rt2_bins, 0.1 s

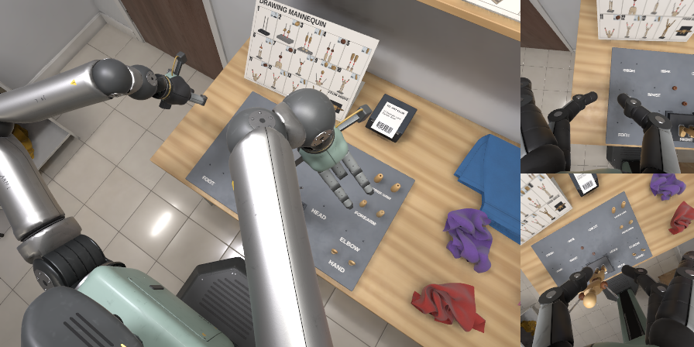R 549 -100 445, 25 -12 -96, -41 -91 1, 42, tips 0 -31 145, 23 103 129, 0 29 146, -23 102 130. L 594 339 263, 50 -1 -87, -1 -100 0, 29, tips 0 25 145, 23 -102 129, 0 -22 146, -23 -102 129. Base. Camera 304 -163 1049, 22 25 -94, 55 -83 -9

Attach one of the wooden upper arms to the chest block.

0 135 119 118 126 122 137 170 128 128 128 128 128 128 128 128 128 128 128 128 128 128 128 128 128 128 196 128 128 128 128 128 128 128 128 128 128 128 128 128 128 128
